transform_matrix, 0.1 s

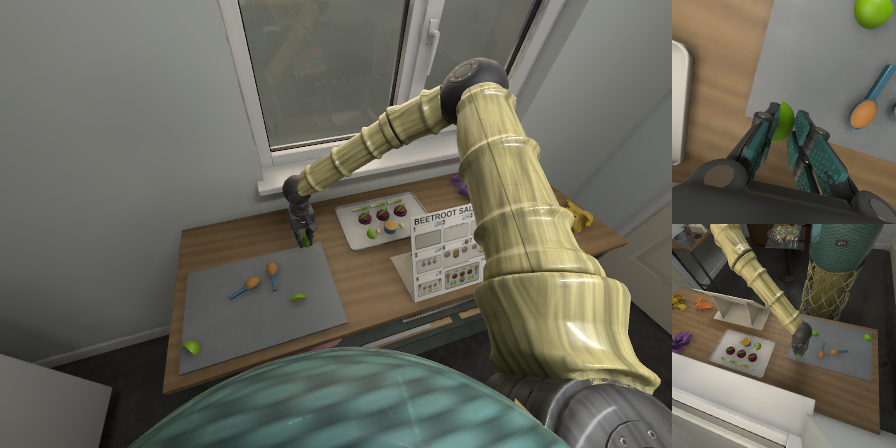R 715 -60 97, 0 0 -100, -9 100 0, 21. Base. Head -15 48. Camera 126 -21 820, 65 -17 -74, -26 -97 0
matrix: -0.996 -0.088 -0.002 0.715 -0.088 0.996 0.003 -0.060 0.002 0.003 -1.000 0.097; gripper: 0.021
base: 0.000 0.000 0.000
head: -0.261 0.838

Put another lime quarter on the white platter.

matrix: -0.998 -0.070 -0.005 0.721 -0.070 0.998 -0.005 -0.112 0.005 -0.005 -1.000 0.097; gripper: 0.015
